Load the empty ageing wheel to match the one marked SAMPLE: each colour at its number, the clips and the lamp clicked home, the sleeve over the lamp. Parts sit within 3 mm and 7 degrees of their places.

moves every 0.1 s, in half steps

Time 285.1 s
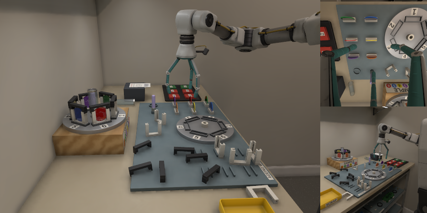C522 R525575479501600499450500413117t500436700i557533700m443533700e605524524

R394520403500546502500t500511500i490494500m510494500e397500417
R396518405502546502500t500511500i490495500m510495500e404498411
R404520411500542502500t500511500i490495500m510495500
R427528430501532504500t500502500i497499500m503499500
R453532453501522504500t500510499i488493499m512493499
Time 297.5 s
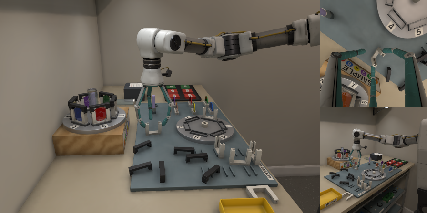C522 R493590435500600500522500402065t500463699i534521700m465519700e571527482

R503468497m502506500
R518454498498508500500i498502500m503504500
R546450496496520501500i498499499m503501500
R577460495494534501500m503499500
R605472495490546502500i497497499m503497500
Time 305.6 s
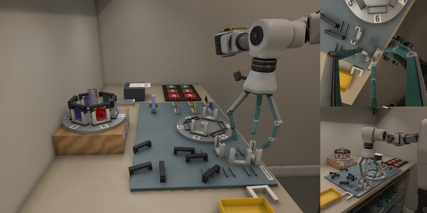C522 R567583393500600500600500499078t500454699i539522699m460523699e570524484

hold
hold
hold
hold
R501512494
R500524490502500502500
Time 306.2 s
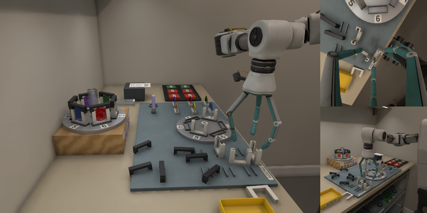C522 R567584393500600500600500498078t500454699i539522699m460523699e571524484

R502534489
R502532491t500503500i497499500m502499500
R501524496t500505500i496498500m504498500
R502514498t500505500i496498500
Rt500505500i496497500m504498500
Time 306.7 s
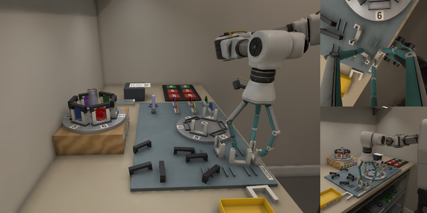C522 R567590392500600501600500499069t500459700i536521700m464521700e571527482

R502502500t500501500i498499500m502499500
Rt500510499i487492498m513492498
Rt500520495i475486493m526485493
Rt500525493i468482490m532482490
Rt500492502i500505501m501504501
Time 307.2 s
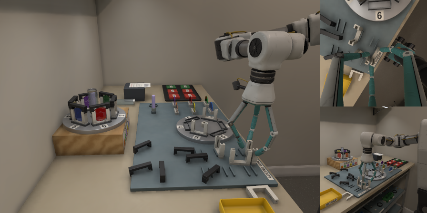C522 R567590392500600501600500499043t500483694i532509698m467509698e571528482

Ri502508502m499508502
Ri502510502m499509502
R502486498i499507500m502506500
R502466498m503505500
R502442500i498504500
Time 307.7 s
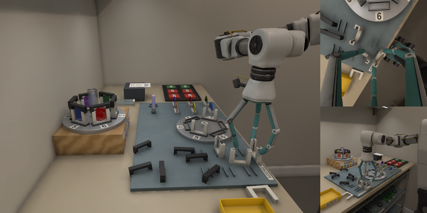C522 R567588392500600501600500498066t500462700i535522700m466522700e571527482

R501424506i497500500m503501500e492438510
R496426526500500498500m503499499e500422537
R486442556499498496500i496498499m503498499
R477464587496498493500i496497499m503497499
R468486612496496491500i496496499m503497499
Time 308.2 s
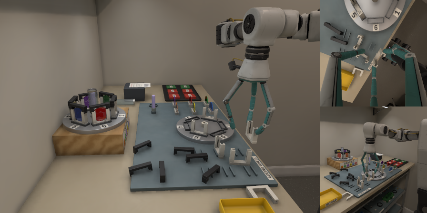C522 R564576402502600499600498499066t500462700i534522700m466521700e572515490

R465500625497496488500i496497499m504497499
R466506631497496488500i495497499
R466508631497496488500m504498499
R466508631498496490500m504498500
R468512622500496490500i495498500m505498500
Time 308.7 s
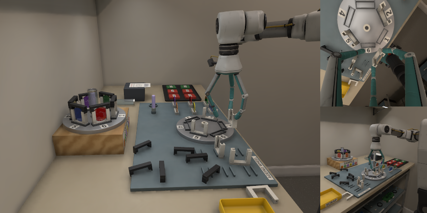C522 R558578428510599497599490503064t500462700i534519699m466519699e588515511

R471516607500496492500e560494558
R479522579501496494500i494498500e547496543
R487530550
R496530526i494499499m506499499
hold
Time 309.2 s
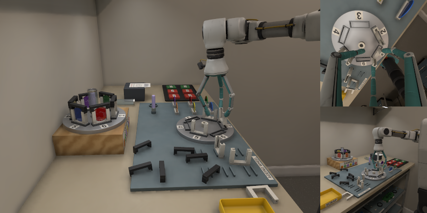C522 R555583442514599497599486504063t500462700i533518700m466518700e596515519

R500508502500500500500
Ri494500499
Rm507500499
hold
R502498498i493500499
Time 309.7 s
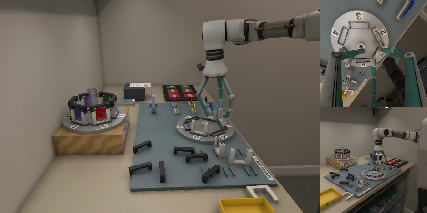C522 R555584442514599496599486504063t500462700i534519700m467519700e597515520

R501498496501500496500m507499499
R499500494502498491500
R499506494502498491500
R499510496503498493500m508499499
R500508500i492499499
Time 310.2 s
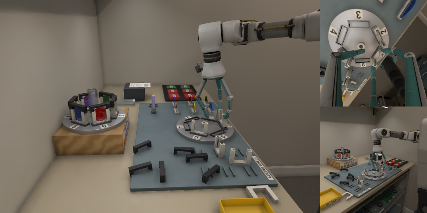C522 R555585442518598498598482505063t500462700i534519700m467519700e595516518

R499504504502500500500
R502502502502500508500
R510502498504500516500
R516500496505500521500
R517500494505500521500m509499499
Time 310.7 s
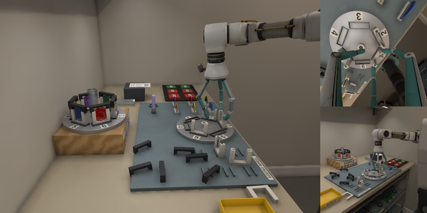C522 R555586442511599500599489505064t500462700i533519700m466519700e596516519

R515502493504500518500
R511502493
Ri492498498
Rm510498498
hold
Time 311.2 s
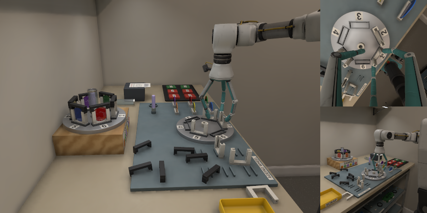C522 R556587441505600501600495505063t500462700i533519699m467519699e598517520

Ri491498499
hold
hold
R502498498t500494499i496501499m504502499
R500498498t500490500i500504500m499505500
Ri502505500m498505500
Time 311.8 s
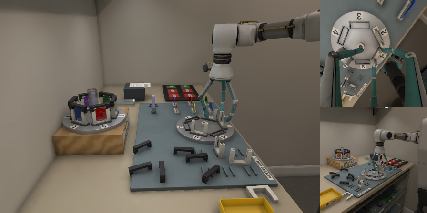C522 R556587441505600501600495505071t500455700i534521699m466522699e598517520

R500498498t500496500i503504500m497504500
R500498498i503503500m497502500
R499498496i505501500m495500500
R497498497i504500500m495499500
hold
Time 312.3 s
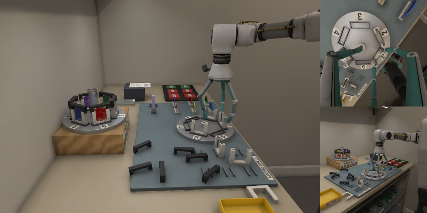C522 R555587441505600501600495505081t500453699i540524699m460524699e597517520

hold
hold
hold
R502474498
R502450498
R502428491
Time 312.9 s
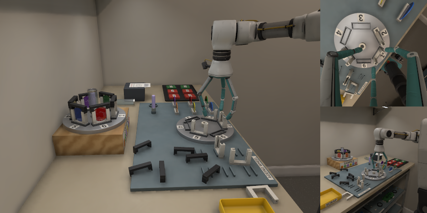C522 R555582441505600501600495505081t500453699i540524699m459523699e597516520

R505420485500502500500i500499500m501500500
R506432470500522500500t500505500i494496500m506497500
R506454456500544502500t500501500i499499500m501500500e475478481
R509478441500566502500
R512496426500580502500
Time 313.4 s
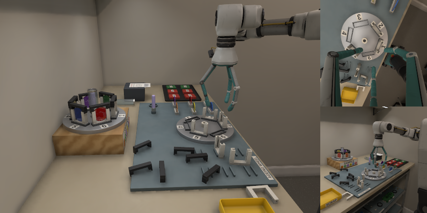C522 R555572434504600500598496480077t500454699i539522699m461523699e592511516

R514506417500586502500
R515512411500588502500
R515514411500590502500
R514514409500590502500
R512512409500590502500
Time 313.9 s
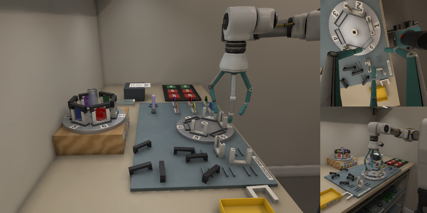C522 R557575418502600499573498431078t500454699i539523699m461523699e582513505

R512512409501590504500e454508434
R512514409501590504500e458510432
R515514411502590502500
R514514415502588502500
R513518421502582502500
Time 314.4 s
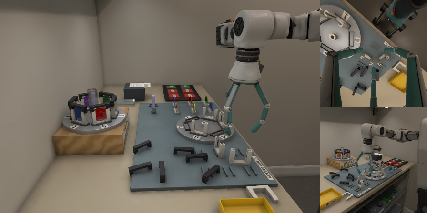C522 R559578399501600500513500401078t500454699i539523699m461523699e572516490

R509524441500562502500
R507530459500538502500
R505524478498520500500
hold
hold
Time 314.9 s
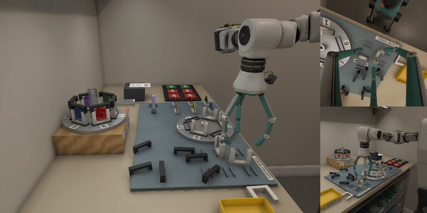C522 R560583392500600500490500400078t500454699i539523699m460523699e569520482

R502500498500500500500
hold
hold
R501512496
R500526492
R500536492
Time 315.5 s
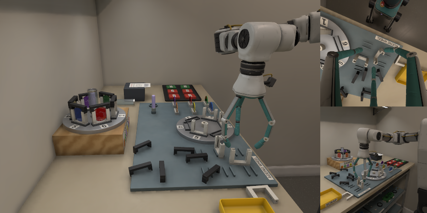C522 R559586392500600500490500400078t500454699i539523699m460523699e569521482

R501534494500502502500t500503500i498499500m502498500
R503526497t500505500i496497500m504497500
Rt500505500
R502506498t500505500i496498500m504498500
Rt500501500i499500500m501500500
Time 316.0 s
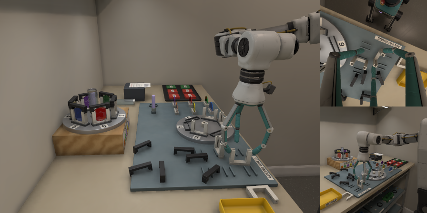C522 R559590391500600500489500401068t500460700i535520699m464520699e570524482

R502500498t500510498i488493498m513493498
Rt500521495i474485493m527485493
Rt500528493i464480489m536479489
Rt500492502i500504501m500504501
Ri501508502m499508502
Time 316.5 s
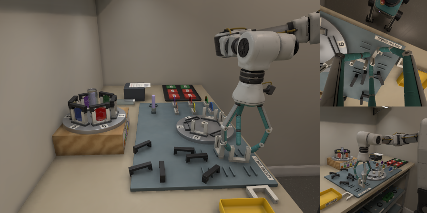C522 R559590391500600500489500401052t500474697i533512699m466512699e570524482

Ri502510502m498510502
R502486500t500495501i499507501m501507501
R502466500i498506500m502505500
R502442500m503504500
R502422500i498501499m503501499
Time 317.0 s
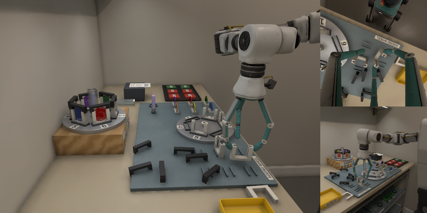C522 R559585391499600500489500401067t500462700i534524700m466523700e569522482

R500416508500494500500i497499499m503499499
R496420526498486500500i497498499m503498499
R486440556494474501500i497497499m503497499
R477470589492458502500i496496499m504497499
R470494613488446503500m504497500
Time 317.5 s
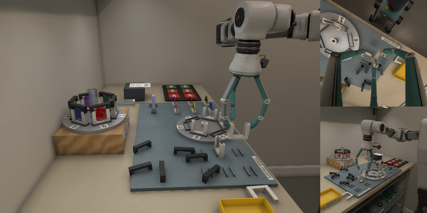C522 R557573401499600497506497400065t500462700i534520699m466521699e572515490

R468510628488438501500i496497500m504497500
R466516631488438501500i495498500e595502628
R468518628487438499500i495498500m505498499e593496612
R470522611490446500500
R476530585492456500500
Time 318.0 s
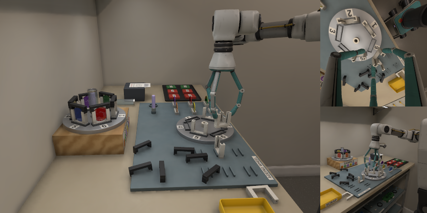C522 R551577426502599488545488411063t500462700i534519700m466519700e590515514

R486538556494470499500i495499499
R493542530i494499499
R497536513500492500500m505499499
Ri494499499
Rm506499499
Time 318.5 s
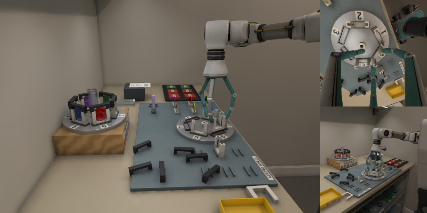C522 R549584431504599486554486417063t500462700i534519700m466518699e596518518

hold
Ri493499499
hold
R502498500m507500500
R500500500493500497500
R500502502488500492500
R498504502483498489500
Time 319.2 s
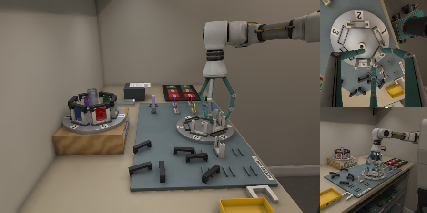C522 R549584432505599484554483417063t500462700i533518699m466519700e597518519

R498504502483498489500i492500499m508499499
R500508500486498493500
R500510502
R503508503498500498500m508498498
R503504503502500500500
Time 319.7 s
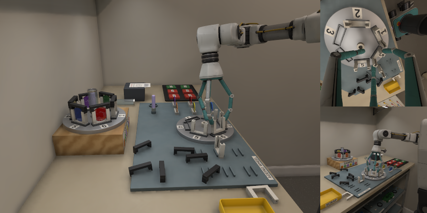C522 R549586432510596476553474420063t500462700i533519699m466519700e599519521

R505502497509500502500
R506500490515500505500i492499499m509499499
R507500484520500506500
R505498485522500505500
R505500487517500504500m509498499
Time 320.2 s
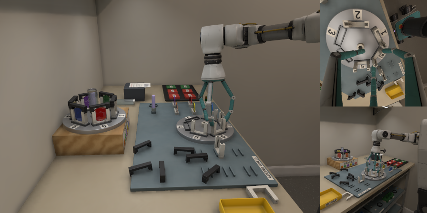C522 R550587431508599485554483418063t500462700i533519699m466519700e595520518

R502500489
Ri491499499m510498499
hold
hold
Rt500497500i493500499m507500498
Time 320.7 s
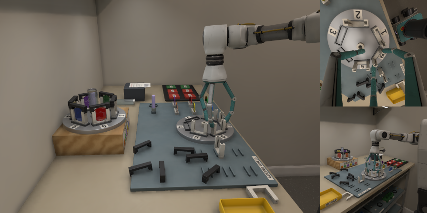C522 R549587430507599489554487417063t500462700i533519700m467519700e593520516

Rt500492500i499503499m502503499
R502498500i500504499m501504499
Ri500503499m500503499
Ri501502500m499502500
Ri501501500m498501500
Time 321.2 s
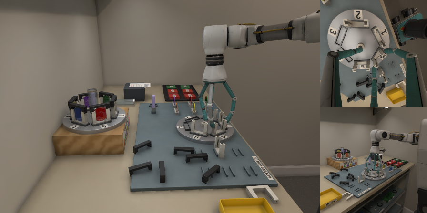C522 R549587431507599489554487417073t500455700i535523699m465523699e593520516

Ri502501500m497501500
Ri503500500m496500500
R500498500i503499501
hold
hold
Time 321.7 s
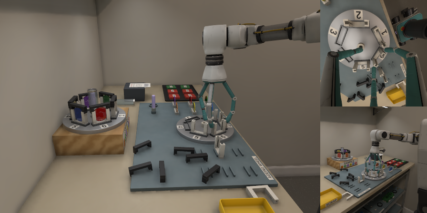C522 R549587431507599489554487417077t500455700i539523700m462523699e593520516

R500498500m499500501
hold
hold
R502498500
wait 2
R502474498
R503450495500498500500
R505434485500490502500
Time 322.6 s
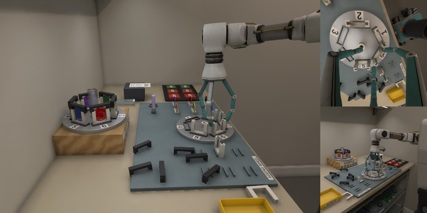C522 R549584431507599489554487417078t500455700i539523700m461523700e593519516

R507438470502476502500
R510458444502454502500e458482460
R515482423502432502500e443490439
R518502408503416503500
R523510401503410503500
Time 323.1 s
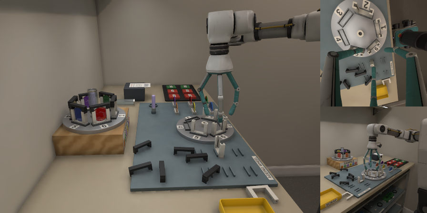C522 R551577421509599493578489439078t500455700i539523700m461523700e584515507

R522514397503408503500
R524514396503408503500
R522516397501406506500
R524516396499406506500
R524516396499406504500
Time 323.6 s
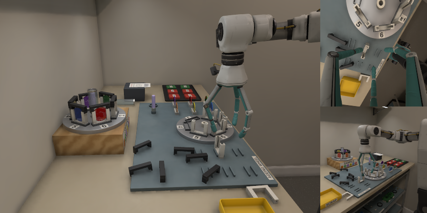C522 R554581401508600500600492499078t500455700i539523700m461523700e572518488

R524516396499408504500
R524516396499408504500
R524516396497408505500
R524516398497406505500e478500411
R522516399497406503500
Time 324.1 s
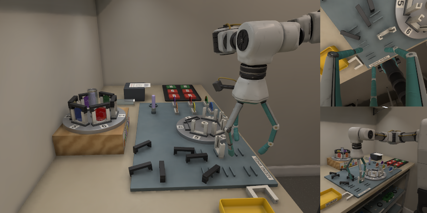C522 R558584380504600504580495560078t500455700i539523700m461523700e564520468

R522514399497406503500
R524516398495408503500
R522516399495408503500
R523516403494408501500
R520518409494412501500
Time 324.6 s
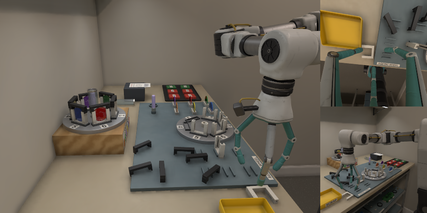C522 R561588360501600502527497596078t500454700i539523700m461523700e562519450

R517524422496420501500
R514534444496444501500
R510542463
R506534480
R504518491498496500500
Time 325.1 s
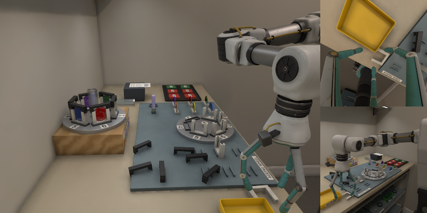C522 R563595349500600501491499600078t500454700i539523700m461523700e562522440

hold
hold
hold
R502514500
R502526500500498500500
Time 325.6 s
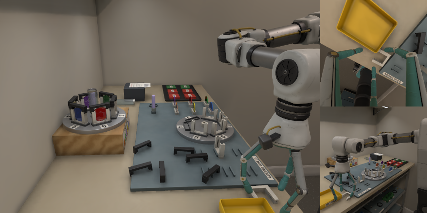C522 R563596348500600500490500600078t500454700i539523700m461523700e562523440

R502536500
R503534497
R503524497
hold
hold
